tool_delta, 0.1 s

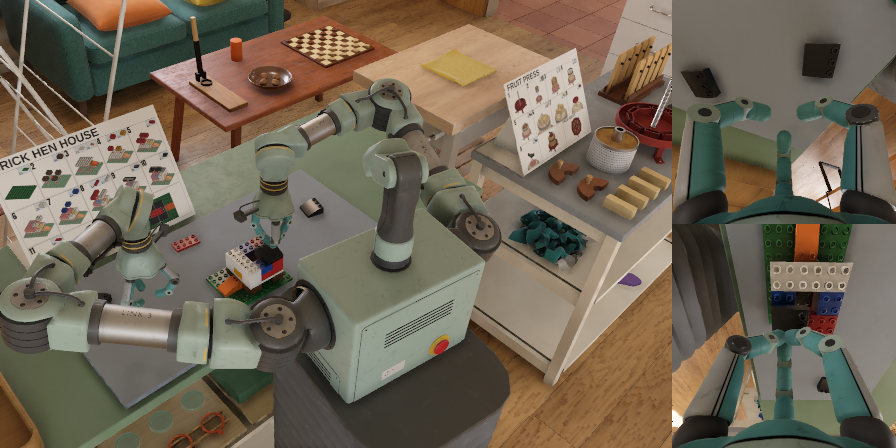R -89 995 1088, -2 100 -4, -22 3 97, 0, tips 0 -6 145, 6 4 143, -6 4 143. L -337 1015 924, 0 100 0, 98 0 17, 32, tips 0 24 133, 21 -12 133, -21 -12 132. Base. Camera 1965, 4 65 76, 100 -6 0

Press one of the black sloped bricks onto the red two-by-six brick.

R500500512t500508495i492495495m508495494 L500500500500500500501t500500500i500500500m500500500 B500500500
